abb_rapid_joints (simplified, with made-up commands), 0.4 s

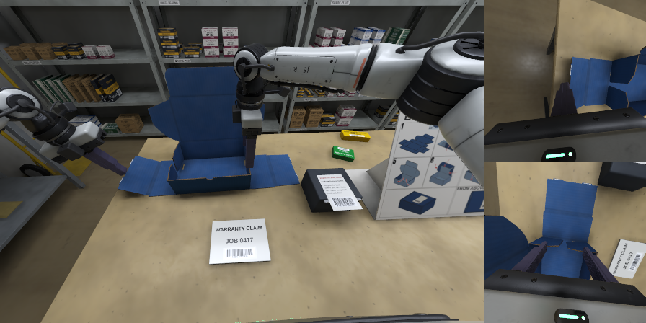R joints 104 12 -103 70 -74 84 -35, 535 -45 96, 2 0 -100, -100 -1 -2, 91. L joints 89 66 -89 84 -78 77 -148, 521 373 51, 14 -27 -95, 23 -93 29, 0. Torso joints 279. Base. Camera 147 -4 450, 70 -4 -71, -6 -100 0
T_ROB_R: MoveAbsJ [103.8,11.5,-103.3,69.9,-74.2,84.4,-34.7], v10, fine, tool0;
T_ROB_R: g_MoveTo 91.4;
T_ROB_L: MoveAbsJ [88.6,65.6,-89.4,83.8,-78.1,76.9,-148.5], v10, fine, tool0;
T_ROB_L: g_MoveTo 0.0;
Set_torso [279.2];
Set_base [0.0,0.0,0.0];

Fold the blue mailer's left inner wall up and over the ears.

T_ROB_R: MoveAbsJ [102.3,11.1,-104.0,68.9,-74.3,84.0,-35.5], v30, fine, tool0;
T_ROB_R: g_MoveTo 92.6;
T_ROB_L: MoveAbsJ [85.9,64.8,-86.8,81.1,-68.7,74.9,-142.9], v100, fine, tool0;
T_ROB_L: g_MoveTo 0.5;
Set_torso [278.2];
Set_base [0.1,0.0,0.0];
